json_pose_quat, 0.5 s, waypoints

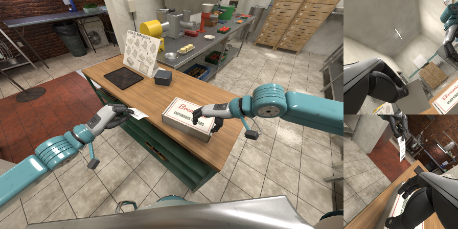R 376 -162 173, 6 9 -99, 57 81 11, 59, tips 15 10 124, 21 84 125, 4 84 125. L 417 125 229, 58 -59 -56, -39 40 -83, 0, tips 16 -43 123, 16 -53 125, 6 -45 63. Base. Camera 120 -6 557, 65 -6 -76, -9 -100 0
{"right": {"position": [0.376, -0.162, 0.173], "rotation": [0.017, 0.303, 0.952, 0.051], "gripper": 0.059, "thumb": [0.015, 0.010, 0.124], "index": [0.021, 0.084, 0.125], "middle": [0.004, 0.084, 0.125]}, "left": {"position": [0.417, 0.125, 0.229], "rotation": [0.180, -0.334, 0.817, -0.434], "gripper": 0.000, "thumb": [0.016, -0.043, 0.123], "index": [0.016, -0.053, 0.125], "middle": [0.006, -0.045, 0.063]}, "base": [0.000, 0.000, 0.000]}

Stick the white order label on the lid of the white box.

{"right": {"position": [0.475, -0.181, 0.173], "rotation": [0.017, 0.302, 0.952, 0.051], "gripper": 0.032, "thumb": [0.015, 0.024, 0.124], "index": [0.021, 0.068, 0.125], "middle": [0.004, 0.068, 0.125]}, "left": {"position": [0.458, 0.021, 0.219], "rotation": [0.182, -0.336, 0.816, -0.433], "thumb": [0.016, -0.052, 0.120], "index": [0.018, -0.042, 0.120]}, "base": [0.000, 0.000, 0.001]}
